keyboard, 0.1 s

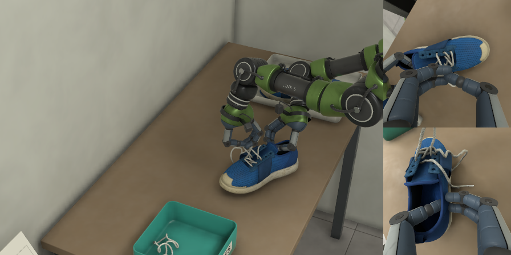R 224 1159 1479, -57 75 -33, -49 1 87, 1, tips 0 -11 128, 12 5 130, -12 8 131. L 143 1099 1414, 27 96 -1, -93 25 -27, 0, tips 0 3 127, 12 -1 129, -12 -3 131. Base. Camera 1213, -1 59 81, 100 1 0

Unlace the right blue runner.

R> x1 L> d2 z25 thumb 0 6 1 index 0 -4 0 middle 0 -4 0
